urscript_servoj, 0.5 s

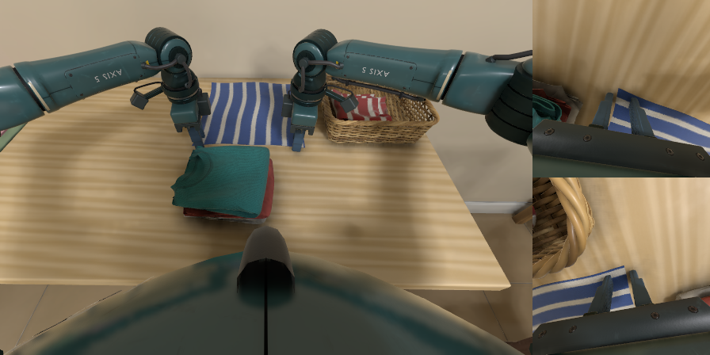R joints 85 20 -94 75 -92 80 -28, 538 -74 13, 3 5 -100, -99 12 -2, 29. L joints 82 31 -88 78 -95 84 -37, 544 159 14, 2 -4 -100, 99 11 1, 28. Torso joints 305. Base. Head 0 52. Camera 103 0 426, 62 0 -79, 0 -100 0
servoj([1.4916, 0.3542, -1.6398, 1.3136, -1.6135, 1.4021, -0.4822]) # right
rq_move(188) # right
servoj([1.4335, 0.5443, -1.5428, 1.3614, -1.6602, 1.4637, -0.6413]) # left
rq_move(191) # left
set_torso([0.305])
set_base([0.000, 0.000, 0.0000])
set_head([-0.0010, 0.9062])

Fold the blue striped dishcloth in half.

servoj([1.4855, 0.3417, -1.6399, 1.2807, -1.6077, 1.4028, -0.5023]) # right
rq_move(211) # right
servoj([1.4307, 0.5324, -1.5442, 1.3352, -1.6590, 1.4622, -0.6549]) # left
rq_move(211) # left
set_head([0.0009, 0.9055])
